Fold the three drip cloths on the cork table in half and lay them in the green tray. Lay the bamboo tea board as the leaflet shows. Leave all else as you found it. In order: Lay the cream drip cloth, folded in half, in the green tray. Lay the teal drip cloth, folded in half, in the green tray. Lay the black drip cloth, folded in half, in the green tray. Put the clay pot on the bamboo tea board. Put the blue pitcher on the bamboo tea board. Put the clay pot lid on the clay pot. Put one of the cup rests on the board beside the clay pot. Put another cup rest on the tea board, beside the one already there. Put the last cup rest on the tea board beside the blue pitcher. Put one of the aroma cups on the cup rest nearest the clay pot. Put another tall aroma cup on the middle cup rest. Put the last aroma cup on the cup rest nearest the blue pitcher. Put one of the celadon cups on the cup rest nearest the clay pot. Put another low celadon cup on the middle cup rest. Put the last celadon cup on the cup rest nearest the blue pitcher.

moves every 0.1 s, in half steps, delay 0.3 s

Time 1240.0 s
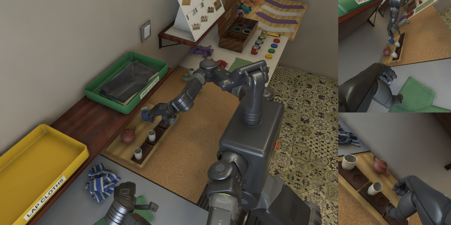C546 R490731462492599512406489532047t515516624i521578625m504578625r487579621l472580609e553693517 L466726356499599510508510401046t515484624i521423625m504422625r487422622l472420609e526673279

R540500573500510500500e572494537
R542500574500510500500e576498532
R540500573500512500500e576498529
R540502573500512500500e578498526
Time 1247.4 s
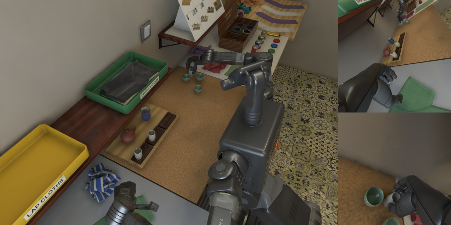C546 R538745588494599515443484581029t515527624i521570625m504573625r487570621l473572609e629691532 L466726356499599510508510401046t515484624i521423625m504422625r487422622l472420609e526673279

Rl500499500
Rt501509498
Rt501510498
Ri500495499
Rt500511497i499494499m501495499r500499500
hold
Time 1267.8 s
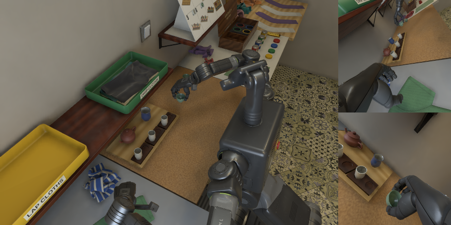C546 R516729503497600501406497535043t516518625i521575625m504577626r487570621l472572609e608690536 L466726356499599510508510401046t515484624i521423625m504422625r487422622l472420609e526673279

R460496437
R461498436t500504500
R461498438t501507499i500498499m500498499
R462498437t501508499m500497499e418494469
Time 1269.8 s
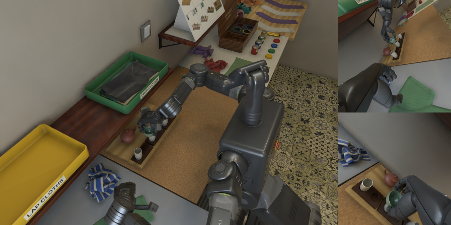C546 R476727440497600501406497535043t515518624i521575626m504577625r487570621l472572609e538689501 L466726356499599510508510401046t515484624i521423625m504422625r487422622l472420609e526673279

R496522489t500506499
R497526490t500505499i500498500m500497500
R499526494
R503528500
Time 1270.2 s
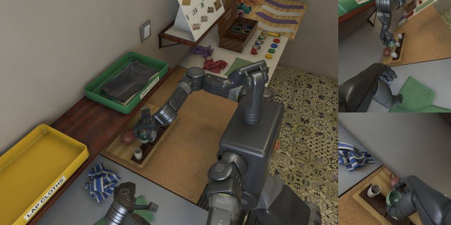C546 R472730434497600501406497535042t515519624i521575625m504577625r487570621l472572609e534689495 L466726356499599510508510401046t515484624i521423625m504422625r487422622l472420609e526673279

R503528502
R503526502
R502522501
R502516501
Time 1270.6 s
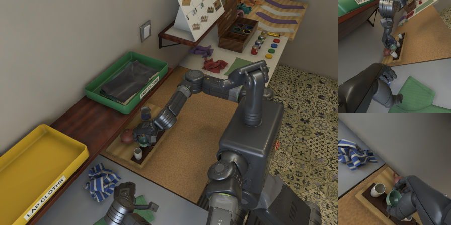C546 R471736432497600501406497535042t515519624i521575625m504577626r487570621l473572609e534693494 L466726356499599510508510401046t515484624i521423625m504422625r487422622l472420609e526673279

R503512500
hold
hold
hold
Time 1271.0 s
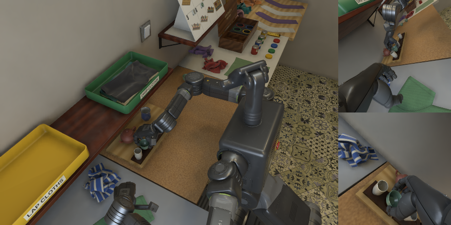C546 R471741432497600501406497535042t515519624i521575625m504577626r487570621l473572609e534696494 L466726356499599510508510401046t515484624i521423625m504422625r487422622l472420609e526673279

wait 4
R506496502
hold
hold
hold
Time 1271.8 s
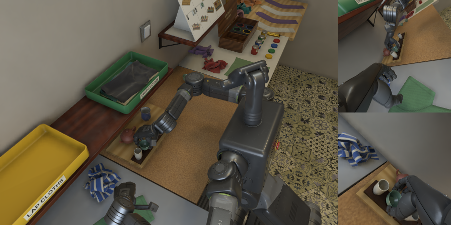C546 R471742432497600501406497535042t515519624i521575625m504577626r487570621l473572609e534696494 L466726356499599510508510401046t515484624i521423625m504422625r487422622l472420609e526673279

R502500501
R502502501
R502506501
R502506501e498496496
R503506500
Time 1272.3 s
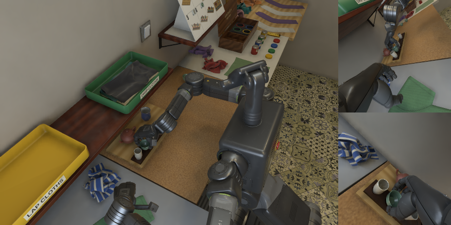C546 R472742432497600501406497535042t515519624i521575625m504577626r487570621l473572609e534696494 L466726356499599510508510401046t515484624i521423625m504422625r487422622l472420609e526673279

R503504500
hold
R502502501
hold
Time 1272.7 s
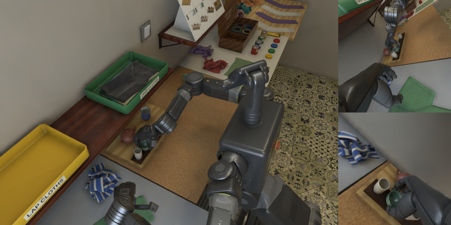C546 R472743433497600501406497535042t515519624i521575625m504577626r487570621l473572609e534696494 L466726356499599510508510401046t515484624i521423625m504422625r487422622l472420609e526673279

hold
hold
Rt499503500i500499500m500498500
Rt500499500i500499500m500499500
Ri500501500m500501500r500501500l500501500
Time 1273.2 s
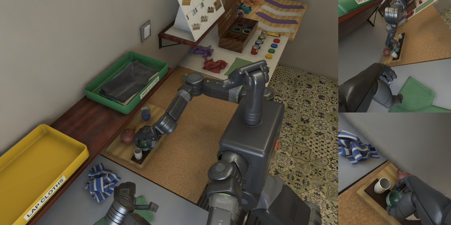C546 R472744432497600501406496535042t515519624i521575625m504577626r487570621l472572609e534696494 L466726356499599510508510401046t515484624i521423625m504422625r487422622l472420609e526673279

Rt500499500i500502500m500502500r500502500l500502500
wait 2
Rt500497500i500503500m500502500r500503500l500503500
hold
R503496500t500497500m500501500r500505500l500505500
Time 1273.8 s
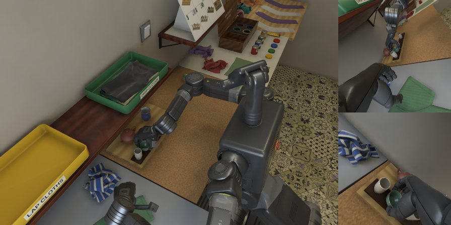C546 R472744433497600501406497535046t515517624i521577625m504579626r487572621l472574609e535696494 L466726356499599510508510401046t515484624i521423625m504422625r487422622l472420609e526673279

Rr500506500l500506500
Rt500496500i500503500m500502500r500508500l501505500
Rt500497500l500504500
R502496501l500503500
hold
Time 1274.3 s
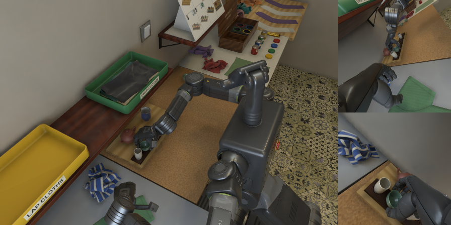C546 R472744432497600501406497535050t515514624i521579625m504581626r487577622l472580609e534696494 L466726356499599510508510401046t515484624i521423625m504422625r487422622l472420609e526673279

Rt500497500i500503500m500503500r500503500l500502500
Rl500502500
Rl500502500
Rl500502500
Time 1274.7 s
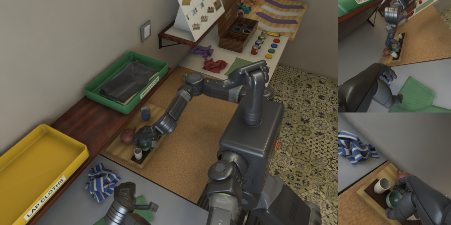C546 R472744432497600501406497535056t515511624i521582625m504582626r487583622l472584609e534696494 L466726356499599510508510401046t515484624i521423625m504422625r487422622l472420609e526673279

Rt500499500i500501500
Rl500501500
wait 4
R503482500
R503462502t500499500m500501500r501501500l500501500
R507438508
R514432518r500501500
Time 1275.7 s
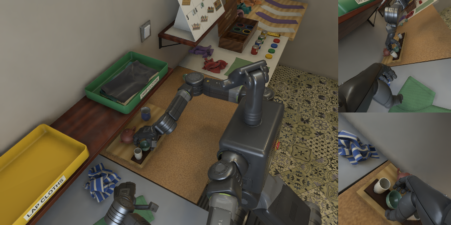C546 R472744433497600501406497535062t515508624i521585625m504585626r487586622l472588609e534696494 L466726356499599510508510401046t515484624i521423625m504422625r487422622l472420609e526673279

R525446534
R536470552501502498500e528482546
R545490564e538490556
R547494570500504500500e546494559
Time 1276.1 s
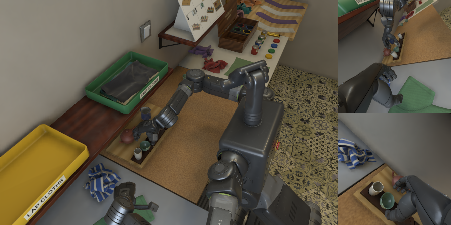C546 R473733434497600501406496535063t515508624i521585625m504586626r488587622l472589609e535692495 L466726356499599510508510401046t515484624i521423625m504422625r487422622l472420609e526673279

R549496574
R550496577500504500500
R549498574
R546498575500504500500
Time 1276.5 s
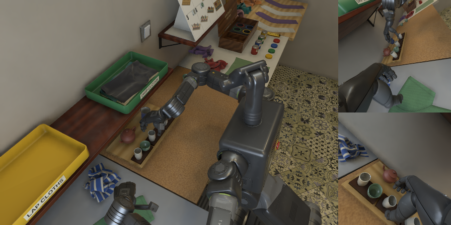C546 R481730447497600502407496536063t515508624i521585625m504586626r487587622l472589609e542690506 L466726356499599510508510401046t515484624i521423625m504422625r487422622l472420609e526673279

R543498572e564496548
R543500572501504498500i500501500e568496549
R544500571e572496544
R545502574500504500500e579500542
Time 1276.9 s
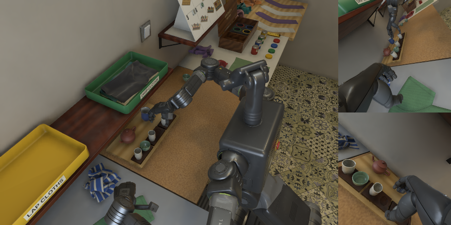C546 R490730462496600502408496538063t515508624i521585625m504586626r487587622l472589609e555691518 L466726356499599510508510401046t515484624i521423625m504422625r487422622l472420609e526673279

R545500574
R545502574500504500500
R543502572
R543502572m500501500
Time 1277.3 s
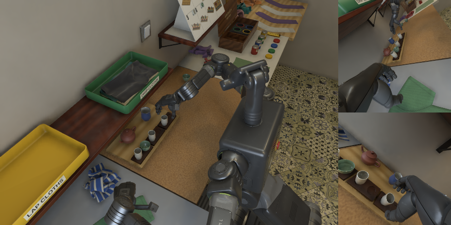C546 R498731476497600502409496540063t515507624i521586625m504586626r487587622l472589609e569690527 L466726356499599510508510401046t515484624i521423625m504422625r487422622l472420609e526673279

R543502572500502500500
R543502572498504499500
R543504572
R543504572500502500500
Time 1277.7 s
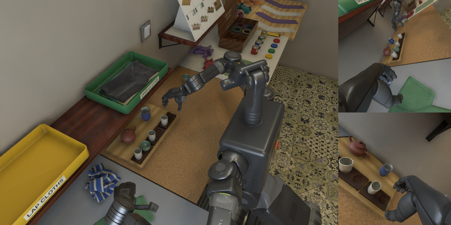C546 R507731490497600502409496542064t515507624i521586625m504586626r487587622l472589609e586691533 L466726356499599510508510401046t515484624i521423625m504422625r487422622l472420609e526673279

R542506574
R540506573500502500500
R540506573
R540508573500504500500t500499500r500501500
